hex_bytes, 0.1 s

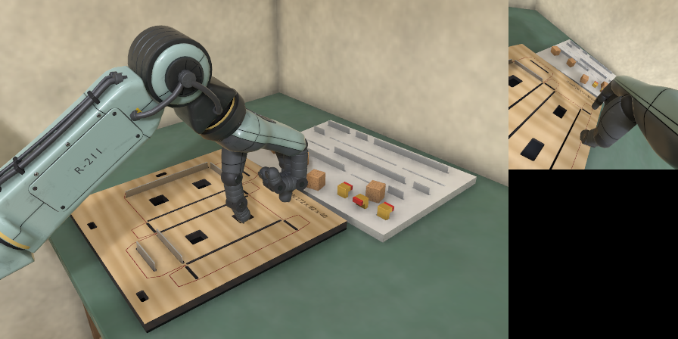R -4 368 572, 1 100 1, 81 -1 58, 35, tips 20 19 149, 20 93 150, 8 53 90, -13 48 80. Base. Camera 447, -3 48 87, 100 5 0

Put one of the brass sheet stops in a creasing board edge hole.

7AD8B58198037EB7DFCD18008288008007CB801800800800800800800800800800
